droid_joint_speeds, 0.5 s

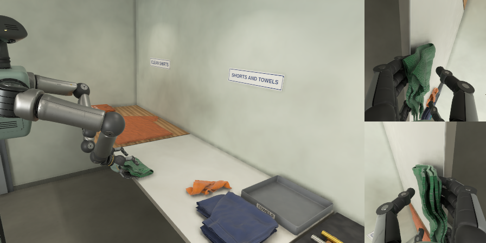R joints 77 24 -135 103 8 -72 -56, 585 -90 49, 84 2 -54, -54 3 -84, 46, tips 0 -32 145, 23 32 147, 0 32 147, -23 32 147. L joints 81 13 -135 101 -24 -74 -20, 576 54 49, 85 -3 -53, 53 4 85, 46, tips 0 32 145, 23 -32 147, 0 -31 147, -23 -32 147. Torso joints 804. Base. Camera 110 -1233 722, 55 78 -30, 83 -56 5

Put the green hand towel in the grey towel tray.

[0.00, -0.02, -0.03, -0.01, 0.03, -0.01, 0.01, 0.74, 0.000, 0.010, 0.000, 0.000, -0.010, 0.000, 0.000, -0.010, 0.000, 0.000, -0.010, 0.000, -0.01, -0.01, -0.02, -0.01, 0.01, -0.01, 0.01, 0.74, 0.000, -0.012, 0.000, 0.000, 0.010, 0.000, 0.000, 0.010, 0.000, 0.000, 0.010, 0.000, 0.000, 0.000, 0.000, 0.000]
